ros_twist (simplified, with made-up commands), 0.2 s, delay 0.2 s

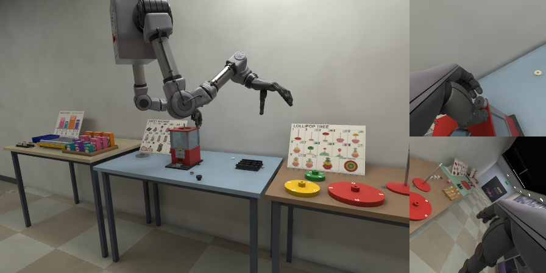R 480 -354 434, 5 -39 -92, 70 -64 31, 96, tips 15 -12 123, 26 105 124, 5 106 125, -16 106 122, -40 102 103. L 444 433 269, 0 -1 -100, -65 -76 1, 32, tips 15 -24 124, 23 -71 125, 5 -70 125, -11 -40 66, -27 -38 59. Base. Camera -170 -1156 524, 38 91 -20, 92 -39 -4

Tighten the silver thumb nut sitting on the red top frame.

right_twist: {linear: {x: 0.000, y: 0.000, z: 0.000}, angular: {x: 0.00, y: 0.00, z: 0.00}}
right_gripper: {position: 0.096}
right_thumb: {thumb_x: 0.000, thumb_y: 0.000, thumb_z: 0.000}
right_index: {index_x: 0.000, index_y: 0.000, index_z: 0.000}
right_middle: {middle_x: 0.000, middle_y: 0.000, middle_z: 0.000}
right_ring: {ring_x: 0.000, ring_y: 0.000, ring_z: 0.000}
right_little: {little_x: 0.000, little_y: 0.000, little_z: 0.000}
left_twist: {linear: {x: 0.000, y: 0.002, z: 0.002}, angular: {x: 0.00, y: -0.02, z: 2.07}}
left_gripper: {position: 0.032}
left_thumb: {thumb_x: 0.000, thumb_y: 0.000, thumb_z: 0.000}
left_index: {index_x: 0.000, index_y: 0.000, index_z: 0.000}
left_middle: {middle_x: 0.000, middle_y: 0.000, middle_z: 0.000}
left_ring: {ring_x: 0.000, ring_y: 0.000, ring_z: 0.000}
left_little: {little_x: 0.000, little_y: 0.000, little_z: 0.000}
cmd_vel: {linear: {x: 0.000, y: 0.000}, angular: {z: 0.00}}
